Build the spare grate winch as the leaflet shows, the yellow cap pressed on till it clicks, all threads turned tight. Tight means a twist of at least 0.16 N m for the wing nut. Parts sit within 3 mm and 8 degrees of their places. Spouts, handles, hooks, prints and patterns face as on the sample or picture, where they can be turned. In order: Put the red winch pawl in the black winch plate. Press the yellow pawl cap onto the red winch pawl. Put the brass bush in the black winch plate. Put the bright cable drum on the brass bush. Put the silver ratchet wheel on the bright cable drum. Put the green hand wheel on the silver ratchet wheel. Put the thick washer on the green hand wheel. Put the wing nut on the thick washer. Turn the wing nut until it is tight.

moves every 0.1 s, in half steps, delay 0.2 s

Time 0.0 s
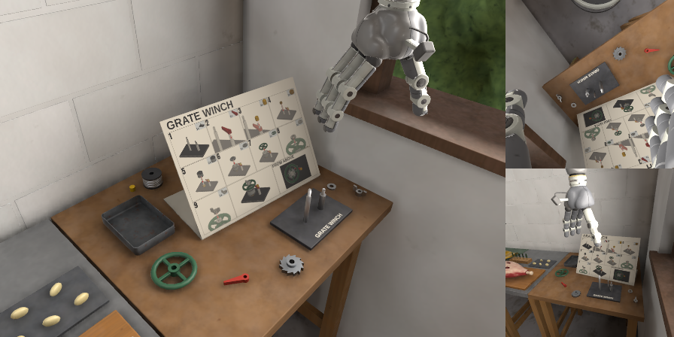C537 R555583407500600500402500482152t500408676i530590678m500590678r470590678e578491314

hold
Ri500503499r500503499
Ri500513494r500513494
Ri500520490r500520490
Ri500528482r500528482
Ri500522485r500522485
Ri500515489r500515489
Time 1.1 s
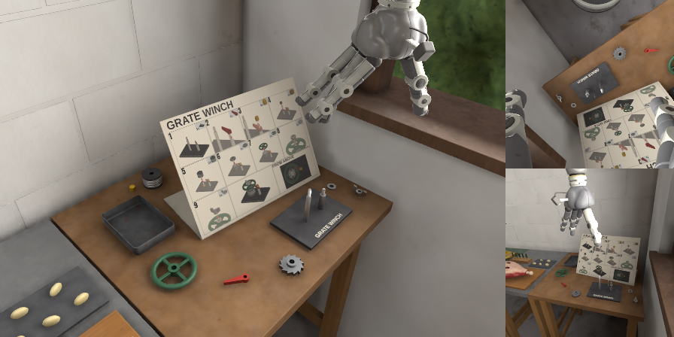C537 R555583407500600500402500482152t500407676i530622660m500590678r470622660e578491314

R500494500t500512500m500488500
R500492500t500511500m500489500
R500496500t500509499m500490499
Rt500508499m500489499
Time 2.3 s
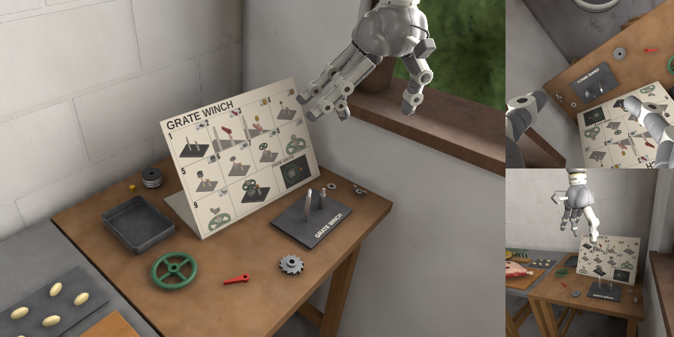C537 R555582407500600500402500482093t500435676i530623659m500551678r470623659e578491313

Rt500510500m500487484 B521500494
Rt500510500m500489488 B535500490
Rt500510499m500489493 B546499486
Rt500511493m500492498 B554499484
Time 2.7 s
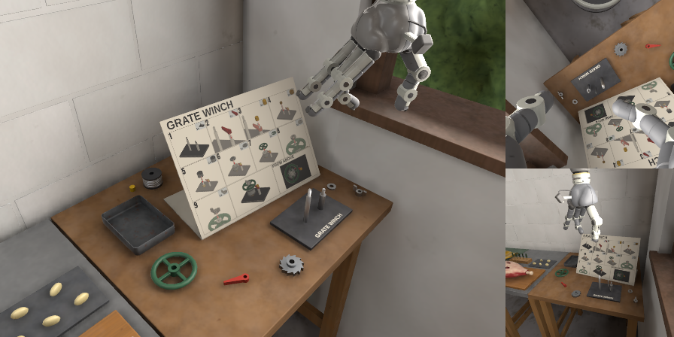C537 R556582416500600501401500484066t500445676i530623659m500534662r470623659e577491322

Rt500512487m500495499 B558499484
Rt500512484m500497500 B559499485
Rt500512487 B556499485
Rt500509493 B549499487
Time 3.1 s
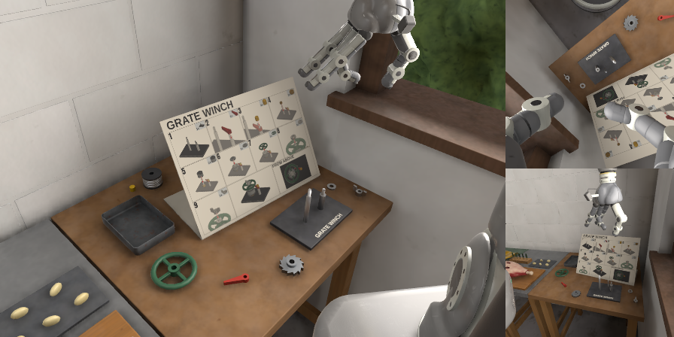C537 R560582442500600500401500489043t500460665i530623659m500527660r470623659e576491346

Rt500507497 B538500489
Rt500506500 B525500494
Rt500497503i500501499m500493497r500501499 B512500496
Rt500502501i500503497m500500499r500503497
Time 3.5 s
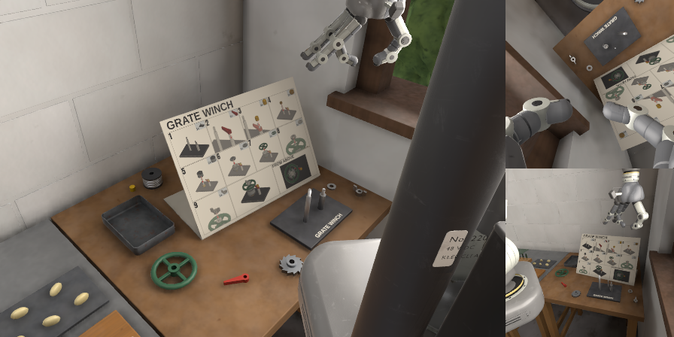C537 R562582459500600500400500492033t500469657i530623659m500526660r470623659e576491361

Rt500502500m500501500
hold
hold
R495500496500504500500t500499500m500503501
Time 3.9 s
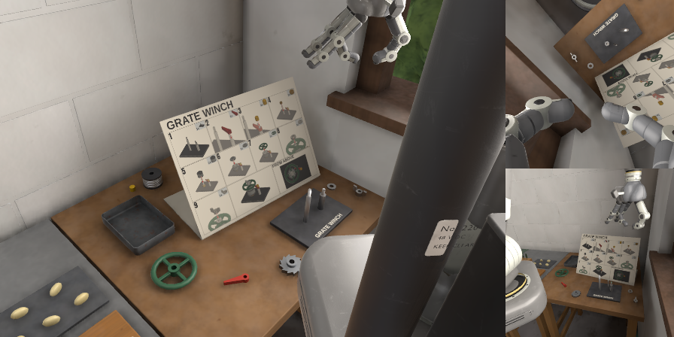C537 R563582460500600500400500492030t500471658i530622659m500525659r470622659e576491364

R491502490500508500500
R480516477500514500500
R472536469500522500500m500501500
R462554458500528500500
